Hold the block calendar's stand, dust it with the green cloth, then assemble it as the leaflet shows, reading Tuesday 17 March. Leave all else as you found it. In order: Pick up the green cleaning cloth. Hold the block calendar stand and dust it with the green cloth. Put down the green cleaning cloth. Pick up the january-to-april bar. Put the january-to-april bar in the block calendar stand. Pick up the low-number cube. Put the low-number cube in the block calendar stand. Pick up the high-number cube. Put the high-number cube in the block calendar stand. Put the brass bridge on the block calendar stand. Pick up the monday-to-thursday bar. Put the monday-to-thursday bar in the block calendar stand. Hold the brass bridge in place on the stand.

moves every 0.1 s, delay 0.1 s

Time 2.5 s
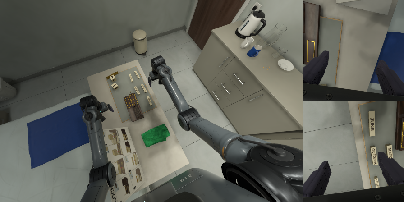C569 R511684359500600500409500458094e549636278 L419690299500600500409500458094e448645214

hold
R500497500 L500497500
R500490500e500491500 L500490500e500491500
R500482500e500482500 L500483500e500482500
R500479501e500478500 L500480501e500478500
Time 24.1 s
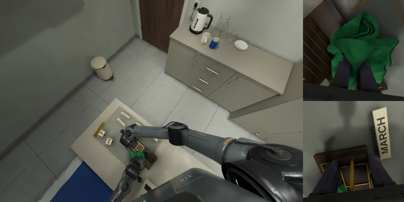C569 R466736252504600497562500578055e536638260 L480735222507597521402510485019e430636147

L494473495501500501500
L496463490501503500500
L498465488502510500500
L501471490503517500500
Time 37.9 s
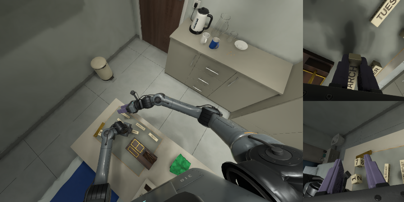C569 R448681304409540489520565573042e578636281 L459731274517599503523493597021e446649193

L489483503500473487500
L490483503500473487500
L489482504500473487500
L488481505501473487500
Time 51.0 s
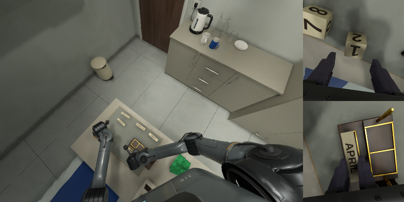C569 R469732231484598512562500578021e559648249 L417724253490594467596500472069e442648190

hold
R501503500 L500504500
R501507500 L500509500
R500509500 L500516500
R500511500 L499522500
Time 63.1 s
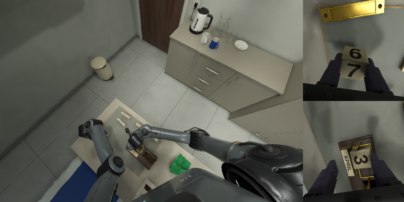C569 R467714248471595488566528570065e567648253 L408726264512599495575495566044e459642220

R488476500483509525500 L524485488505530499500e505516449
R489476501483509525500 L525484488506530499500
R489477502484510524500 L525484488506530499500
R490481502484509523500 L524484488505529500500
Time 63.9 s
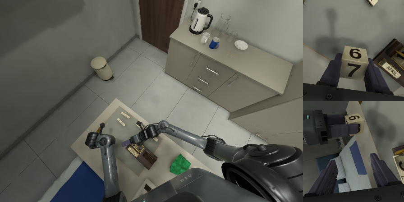C569 R459697249414541469535591524065e585649242 L430712254510600502598491482044e463650182

R498499501 L524484489505529499500
L524484489505529500500
L524484489506528500500
L522486490505525500500
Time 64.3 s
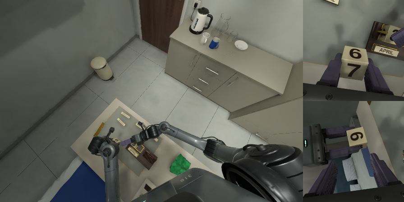C569 R458697250410532470527595517065e584649241 L440705250511599505580494440044e466649169

L516490493503519500500
L509494496502512500500
L504497498501505499500
hold
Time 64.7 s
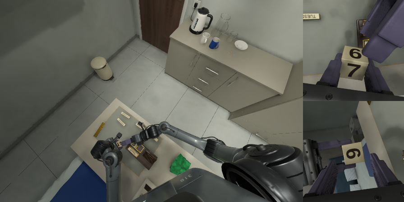C569 R458697250410532470528595517065e584649241 L448700246513599508558499419044e469647162

hold
R495502498
R489504496
R482506494e482503496
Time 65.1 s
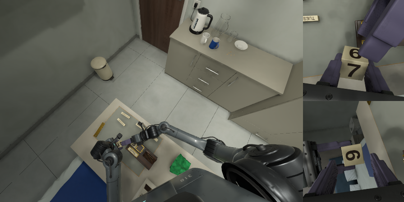C569 R457697249410532470528595517065e583649241 L448700246514599508558498419044e469647162

R479507494500500501471
R483505494
R490503497
hold
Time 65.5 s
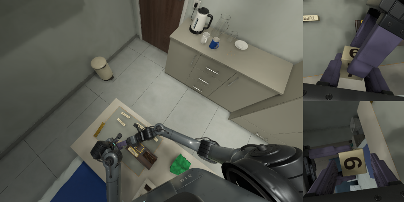C569 R449699247410531470527595517065e576650240 L448700246514599507558498419044e468647162

hold
R500500500
hold
hold
hold
L500500500500500500517
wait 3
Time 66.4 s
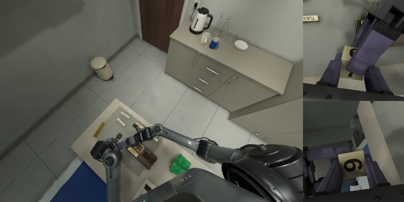C569 R448700246410531470527595517044e575650240 L448700246514599508558498419044e469647162

hold
hold
L499495500
L498488499
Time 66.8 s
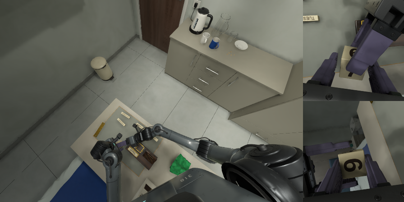C569 R448700246410531470527595517044e575650240 L448700246514599507558498419061e469647162

L496479499
L494469499
R501501500501500499500 L487474502499498501491
R503502499503500497500 L478492508498495502500
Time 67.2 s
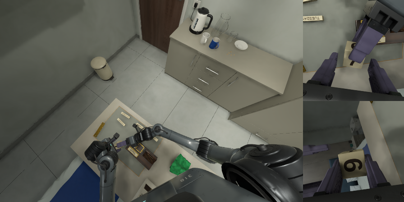C569 R448700246410532470527595518044e575650240 L444688246513599507559498419061e456647160

R509504497507498492500 L469511516498493502500
R517507495513496486500 L462526522497491502500
R523510495518495481500 L457533524497489503500
R525510494520494480500 L455535524497489504500
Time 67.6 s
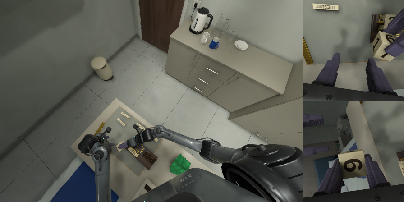C569 R454702245417549473540585533044e579650240 L431696253509599505568497426052e455649169

R525510494520494479500 L455535523497489505500
R526510495521494478500e507498502 L455535524497489505500
R527509496521494478500e504499504 L455535524497490504500
R526508495520494479500 L455535524497490504500
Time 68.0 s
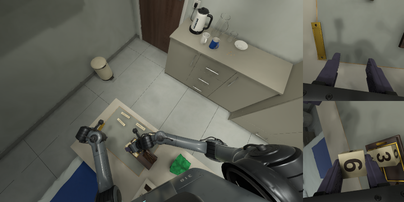C569 R465707242441579487559554560044e585649241 L411711264504600501579497439052e457650189

R525508496520494479500 L455535523496489505500
R526507497521494479500 L455534523496489505500
R523506498518495481500 L462528520498491504500
R517505499513496486500 L474520515499494503500
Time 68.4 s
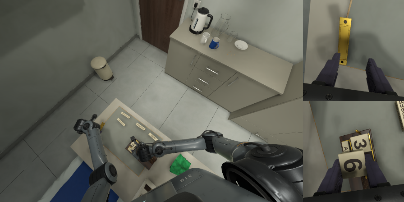C569 R477710241468594510564514576044e583648251 L392726274499600495588498452052e450644214

R510503498507497492500 L485512508499496502500
R504501499503499497500
hold
L500501499
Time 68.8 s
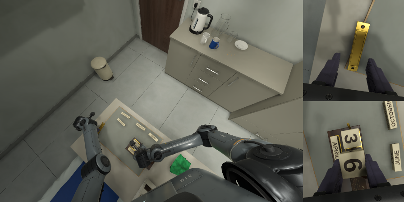C569 R480711240478596518562500578044e578646259 L387730277498600494590499457052e443638223

hold
hold
hold
hold
R500505500 L501504501
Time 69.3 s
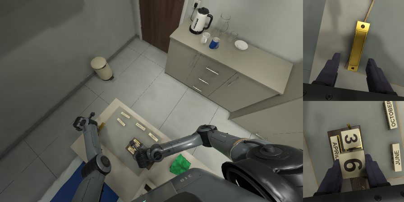C569 R480711240478596518562500578044e578646259 L387731277497600494590500457052e443638223

R500510500 L503508502500501500500
R500517500 L505516502
R500523500 L505522502500501501500
R501525500 L502521501
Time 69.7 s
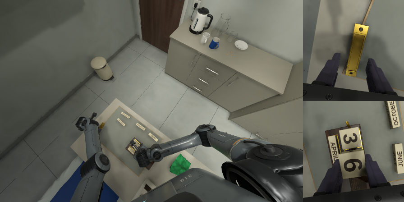C569 R480718240478596518562500578044e576646259 L389737277497600494590500456052e441636226

R501524500 L501518501501500500467
R500518500 L500512501
R500512500 L501506500
R500507500 L500502500
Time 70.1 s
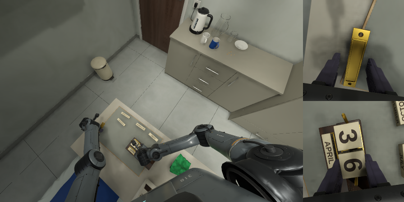C569 R480726240478596518562500578044e574646259 L389743278497600494590500455051e437634228

R500504500
hold
R500502500 L499500500
hold
hold
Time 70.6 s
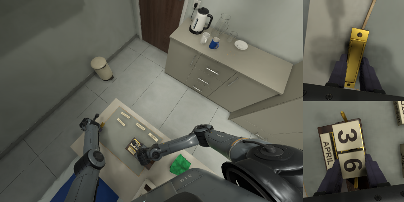C569 R480727240477596518562500578044e574646259 L389743278497600494590500456028e437634228

R500500500
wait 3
R499500500500500500510
R499500500500500500508
R500500500
hold
R500500500
hold
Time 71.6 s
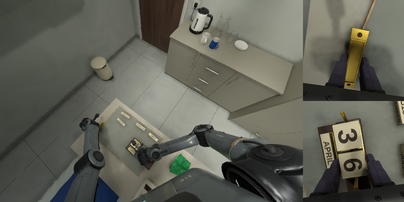C569 R480727240478596518562500578052e574646259 L389743278497600494590500456028e437634228

R500498500 L500498500500501500500
R500493500 L502492499
R502485502 L508485496500505500500
R506476505 L521480491499513500500
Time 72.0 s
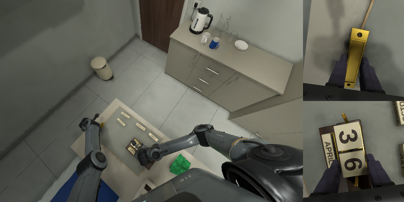C569 R480725240477596518562500578052e574646259 L389741277497600495589500454028e439635227

R512472510500501500500 L534477485499519500500
R520475518501503501500 L544477481500525500500
R527487525502503501500 L549479479500528500500
R531504531502504501500 L551479479499529500500
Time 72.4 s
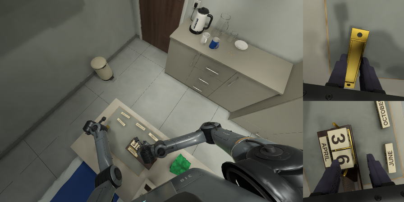C569 R489714248477595520564500576052e586643264 L408730269494600496566501425028e459647204

R532517533501504502500e531488512 L550479479499529499500
R531522531501503502500e528488510 L549479479500529499500
R529521527501503501500e522488509 L549479478500529500500
R521516520501502501500e515491507 L550479478499529500500
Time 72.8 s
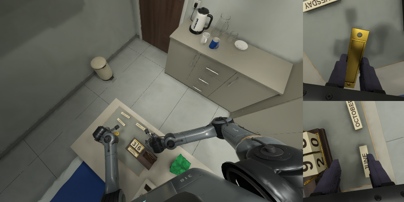C569 R501721260476595522568500573052e596639268 L427721261493600499533501406028e462650186

R512510513501501501500e509495504 L549480478499529499500
R505504506e504498501 L549480477499530499500
R502501501 L549484477500530500500
L549491478500529500500
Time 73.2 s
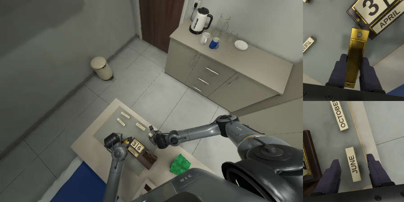C569 R506725265475594523569500572052e600637270 L451711250493600502484500401028e452647164

L550499478499529499500
L549504479499528500500
L542506481500525500500
L529505487500518500500
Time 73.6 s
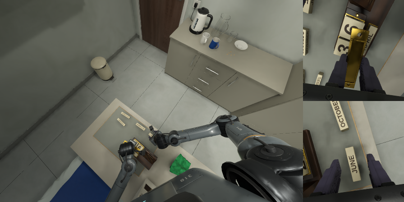C569 R506725265476594523569500572052e600637270 L470712242494600503449499414028e445646159

L518503492500510499500
L507501497500504500500
hold
hold
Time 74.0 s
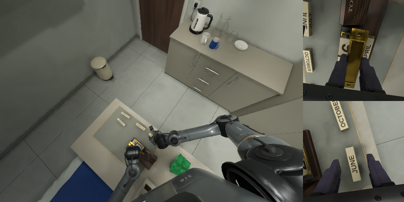C569 R506725265476594523569500572052e600637270 L477713239495600504438500422028e443645159

hold
L500500500
hold
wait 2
L500501503
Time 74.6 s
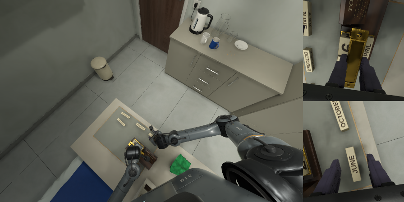C569 R506725265475594523569500572052e600637270 L476713239495600504438500422028e443645159

L500502506
L500503509
L499505510
L499507508
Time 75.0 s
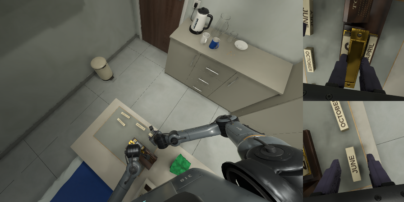C569 R506725265476594523569500572052e600637270 L476715243495600504438500422028e446646161

L500508504
L500508501
L500509500
L500509500
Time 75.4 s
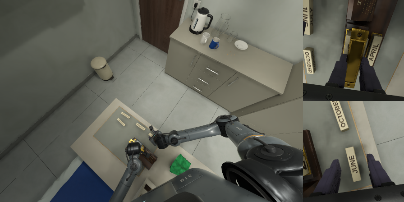C569 R506725265476594523569500572052e600637270 L476718244495600504438500422028e449647161

L500508500
L500506500
L500504500
L500502500
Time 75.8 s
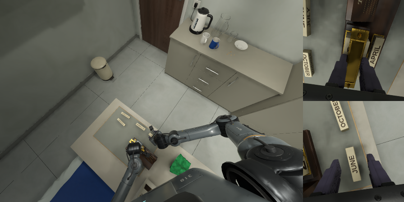C569 R506725265475594523569500572052e600637269 L476722244494600504438500422028e452647160

hold
hold
L500500501500500500512
hold
hold
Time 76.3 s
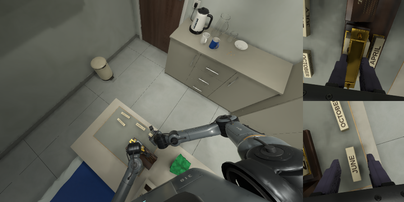C569 R506725265475594523569500572052e600637270 L476722244495600504438500422028e453647160

hold
hold
hold
L500499500
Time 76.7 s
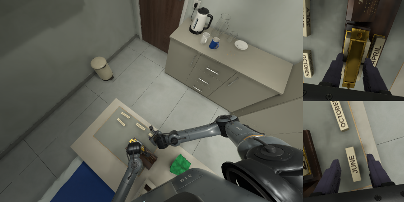C569 R506725265475594523569500572052e600637270 L476722244495600504438500422040e453647160

L499493500
L497487502
L490484511501500501500
L483483522502501501503
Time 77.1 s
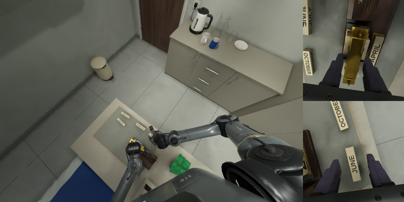C569 R506725265475594523569500572052e600637270 L475719245494600504438500422040e449647162

L474487534502501502500
L468493542502501503500
L465499545502501503500
L465505543502501503500
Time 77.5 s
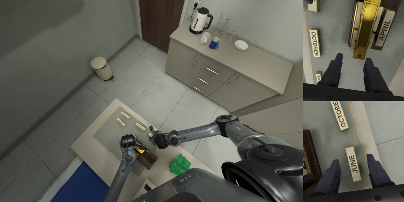C569 R506725265475594523569500572052e600637270 L465714258491599507437500422043e449648169

L467516541502501503500
L469524540503501503500
L470527538
L472525534502500502500
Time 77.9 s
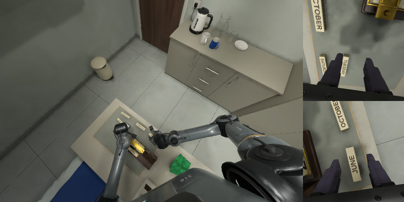C569 R506725265476594524569500572052e600637270 L450720276488599510436500423043e455650183

L479519527502500502500
L486514518502501502500
L493508508
L497502502
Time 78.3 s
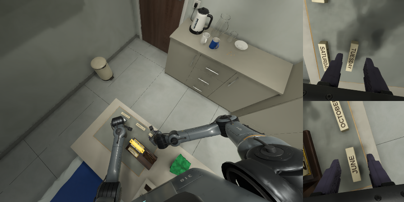C569 R506725265475594524569500572052e600637269 L441729288485598512435500424043e457649196

hold
hold
L501504500
L502509499
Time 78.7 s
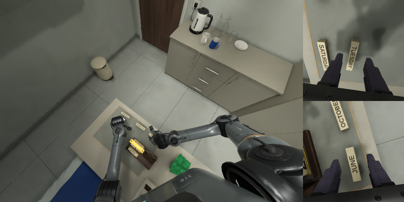C569 R506725265475594523569500572052e600637270 L440730289485598513435500424043e457649197

L503516498500501500500
L504522498500502500500
L502522499
L500518500500500500470
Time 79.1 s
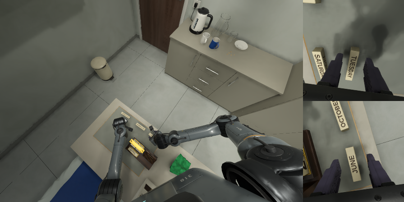C569 R506725265476594523569500572052e600637270 L442738288485598513434500425043e458649198

L500512500
L501506500
L500502500
hold
